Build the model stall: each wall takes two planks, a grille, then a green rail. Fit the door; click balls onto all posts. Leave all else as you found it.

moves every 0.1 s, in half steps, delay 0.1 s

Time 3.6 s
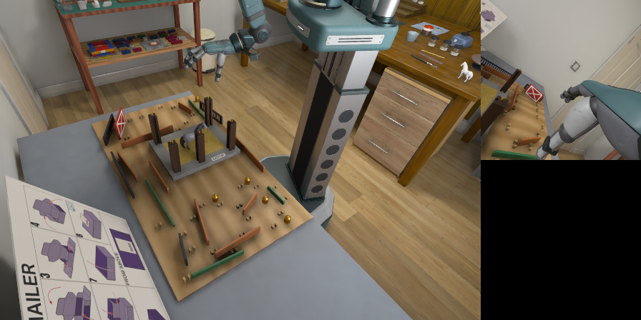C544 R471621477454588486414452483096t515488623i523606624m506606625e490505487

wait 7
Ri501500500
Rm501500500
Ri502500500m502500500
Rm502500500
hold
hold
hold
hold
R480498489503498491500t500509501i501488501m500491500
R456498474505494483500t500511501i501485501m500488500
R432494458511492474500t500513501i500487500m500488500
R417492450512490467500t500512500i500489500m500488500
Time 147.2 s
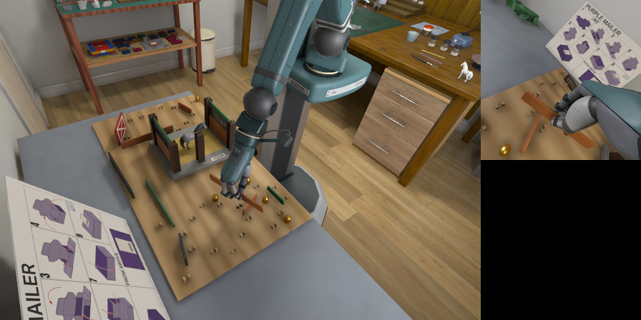C544 R502645363510599498435505424000t515538624i524553626m505554625e544525437

R437534464489496517500
R467544485493498510500
R487532496
R494514500
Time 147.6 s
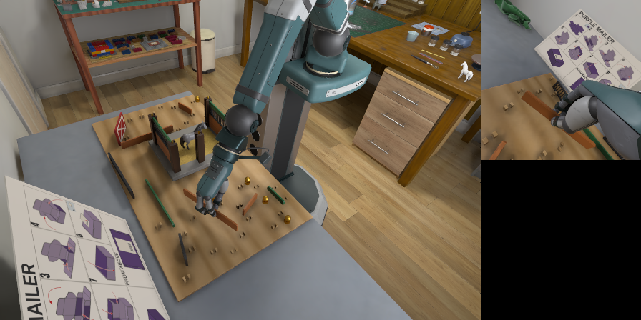C544 R488651355499600491438492422000t515538624i524553626m505554625e538535431

hold
hold
R497512500
R496522499503500500500
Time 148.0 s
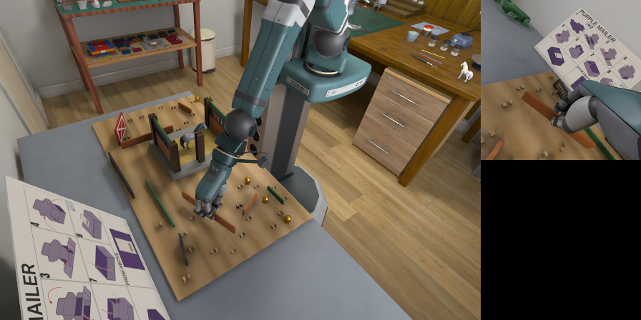C544 R488653355498600490438491422000t515538624i524553626m505554625e537536431

R496526499
R497520497t502516494i498491497m500493497
R500512500500500500500t501505498i499497499m500498499
Rt500499500i500501500m500501500
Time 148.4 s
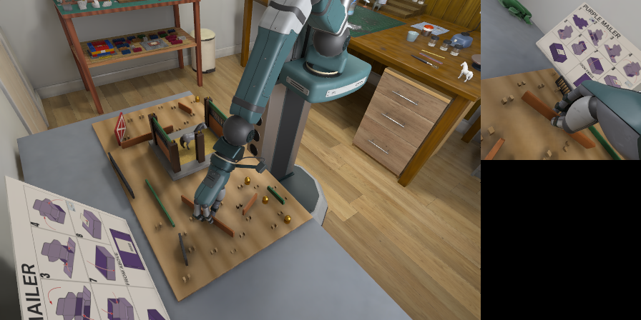C544 R487658355498600492438492422000t515538624i524553626m505554625e535539429

Rt500497500i500504500m500503500
Rt500495500i500507501m500505500
Rt501493500i500509500m500508500
Rt501496500i500506499m501506500
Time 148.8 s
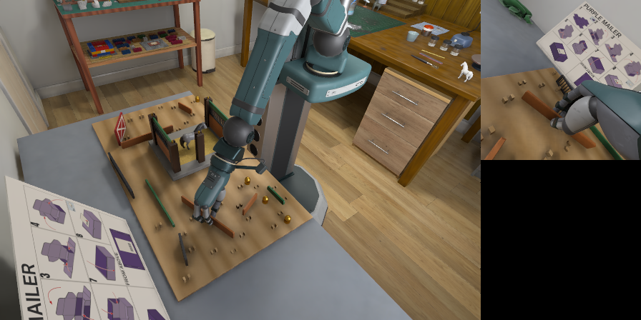C544 R487658355498600492438492422007t514535624i524557626m505557625e535539429

Ri500503499
hold
hold
R500474500
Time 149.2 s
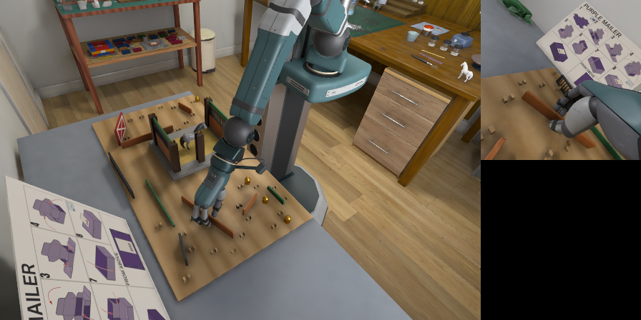C544 R487658355498600492438492422017t515531624i524563625m506563625e535539429

R500446500
R500422500
R500414500
R500408500501502499500
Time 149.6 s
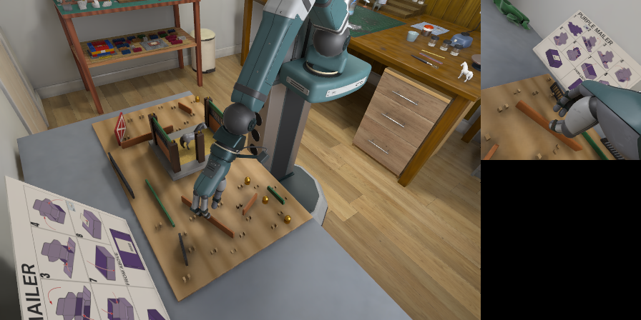C544 R487644355498600491438492422017t515531624i524563625m506563625e539531434

R500408506501504496500
R499410516500512492500
R497416528498520484500t500495500i500506500m500506500
R496430547497534475500t500483500i500518500m500518500
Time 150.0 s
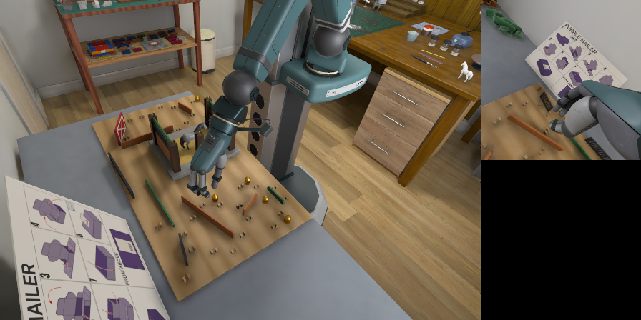C544 R487628357502600491433495426017t515531624i524563625m506563625e543524440

R495444565495546468500t500472500i500522501m500526500
R495466574495554465500t500477500i500522500
R495484576494558463500m500513500
R495496576495560465500i500507499
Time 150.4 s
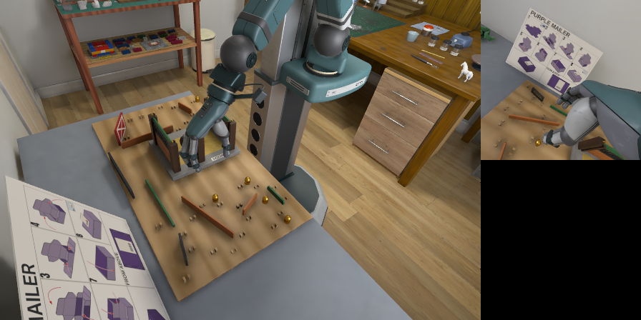C544 R487618370521596483413510452067t515505625i524587626m506588626e547516450

R494500578497560466500m500502500
R495502579497560466500
R498502579497562469500
R498502579498562470500
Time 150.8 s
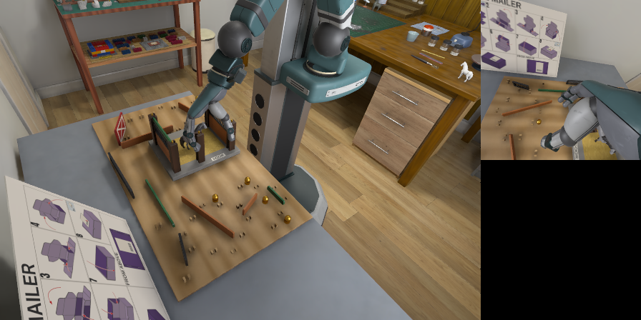C544 R488617385532589467405532492073t515503624i524591625m506591626e549512458

R498502579497564472500
R499502578498564473500
R499502578500564475500
R499500578501564476500
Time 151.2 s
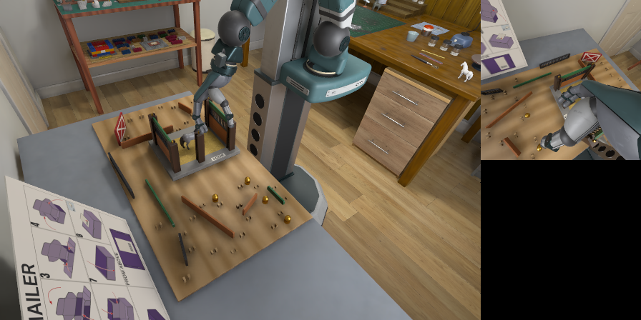C544 R488617402529581448423552537074t515503624i524591625m506591626e553509466

R501500576501564476500
R502502575503566477500
R501500574504566479500
R501500574504566479500
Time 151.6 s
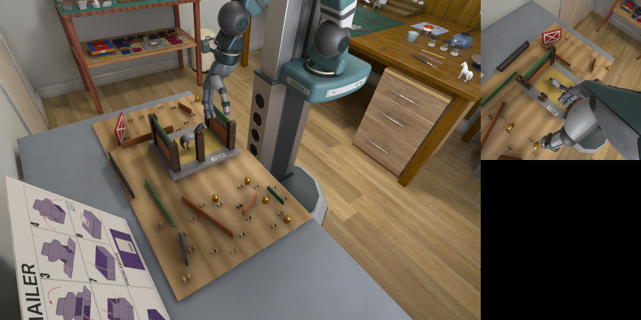C544 R488617415517577439453561564074t515503624i524591625m506591626e555507470

R502500572504566482500
R505502569505564483500
R503500562507558484500
R502504549506546486500
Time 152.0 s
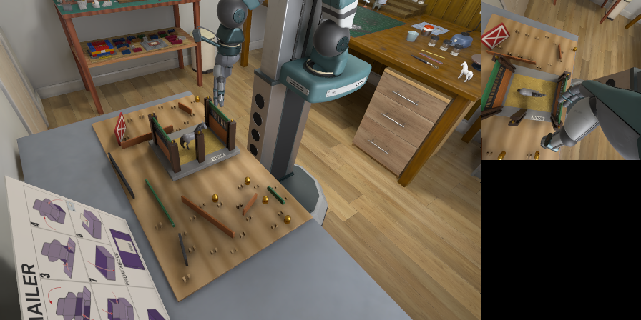C544 R489617430497578438495562578074t515503624i524591625m506591626e557506474

R502510533504532490500
R502508516501516496500
hold
R500500500500500500500
